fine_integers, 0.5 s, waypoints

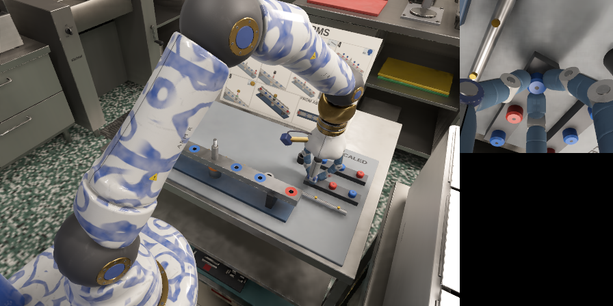R 514 -197 40, 0 -1 -100, 100 0 0, 13, tips 0 -15 146, 13 8 146, -12 7 146. Base. Camera -49 -270 598, 64 36 -68, 51 -86 3
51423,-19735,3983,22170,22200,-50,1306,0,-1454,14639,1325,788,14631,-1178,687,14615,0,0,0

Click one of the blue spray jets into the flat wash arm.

49037,-17667,8504,22169,22199,-51,8,0,-539,14190,199,133,13993,-62,33,13992,-5,-5,-3
